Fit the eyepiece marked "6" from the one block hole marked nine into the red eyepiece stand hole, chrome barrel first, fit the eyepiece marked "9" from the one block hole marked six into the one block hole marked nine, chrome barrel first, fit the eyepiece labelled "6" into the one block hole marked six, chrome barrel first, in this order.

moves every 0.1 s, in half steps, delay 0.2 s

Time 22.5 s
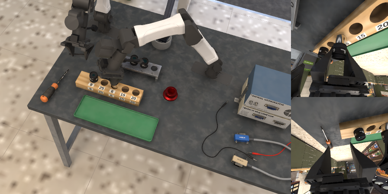C557 R447769470482583447594498465060 L487780444470595489529498404037

L497508503494502523500
L500516500493500524500
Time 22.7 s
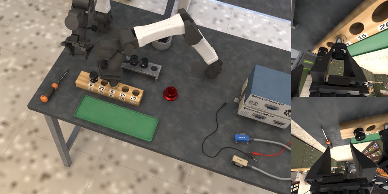C557 R447769470482583447594498465060 L486781444468594488529498404037

L503526503493502521500
L507530499494502517500
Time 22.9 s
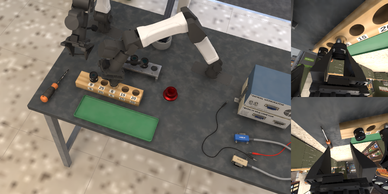C557 R447769470482583447594498465060 L486782444464592487529498404037

L508524500497502508500
L510512504499502501500
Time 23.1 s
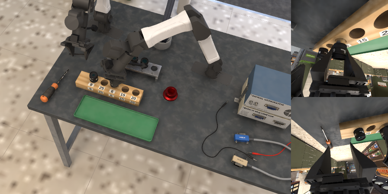C557 R447769470482583447594498465060 L487785444456588485528498404037

hold
hold
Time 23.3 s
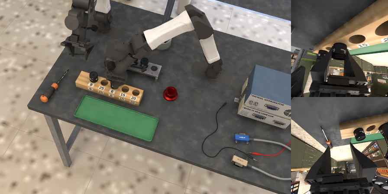C557 R447769470482583447594498465060 L487787444452587484528498404037

L511508503500500494523
hold
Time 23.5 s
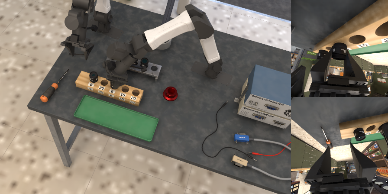C557 R447769470482583447594498465060 L487788444451586484528498404037

hold
hold
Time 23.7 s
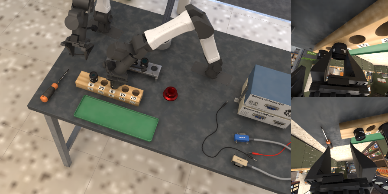C557 R447769470482583447594498465060 L487788444452586484528498404043

L506502500
L504488501500500500500
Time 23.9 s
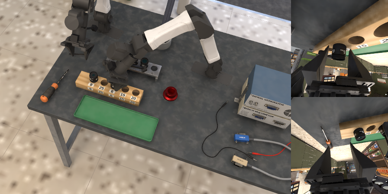C557 R447769470482583447594498465060 L488788444452586484528498404060

L501468504
L501444499
L503426497
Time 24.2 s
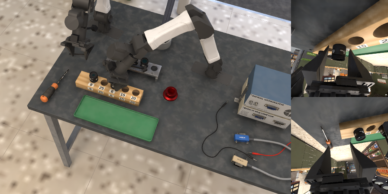C557 R447769470482583447594498465060 L488788444453587484528498404060

L507412504
L513406507
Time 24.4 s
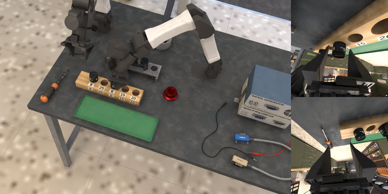C557 R447769470482583447594498465060 L489784444453587484528498404060

L516418504
L516440504
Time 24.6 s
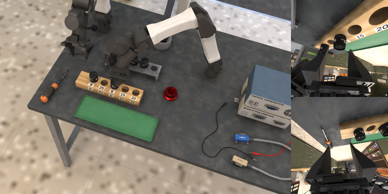C557 R447769470482583447594498465060 L489779444453587484528498404060

L511462503
L507474504
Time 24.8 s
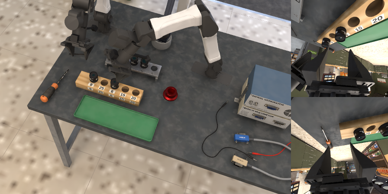C557 R447769470482583447594498465060 L490771445453587484528498404060

L503482506
L501486501
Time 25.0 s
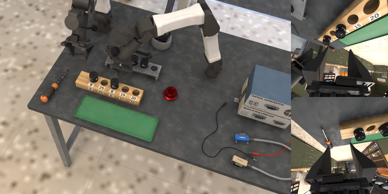C557 R447769470482583447594498465060 L492766445453587484528498404060

L500488500
hold
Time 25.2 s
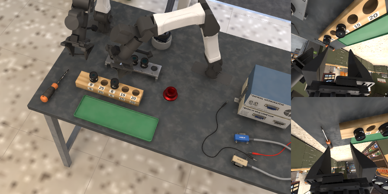C557 R447769470482583447594498465060 L492765445453587484528498404060

hold
hold
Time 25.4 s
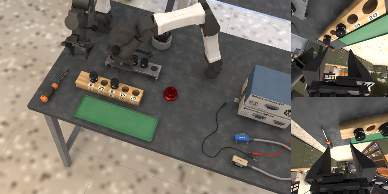C557 R447769470482583447594498465060 L492765445453587484528498404060

hold
hold
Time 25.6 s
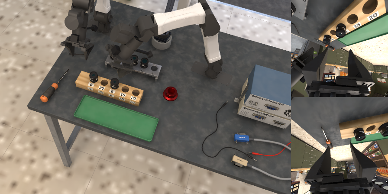C557 R447769470482583447594498465060 L492765445453587484528498404060

hold
hold
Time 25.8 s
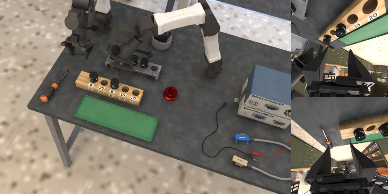C557 R447769470482583447594498465060 L492765445453587484528498404060

hold
hold
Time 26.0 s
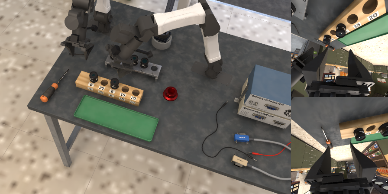C557 R447769470482583447594498465060 L492765445453587484528498404060

done
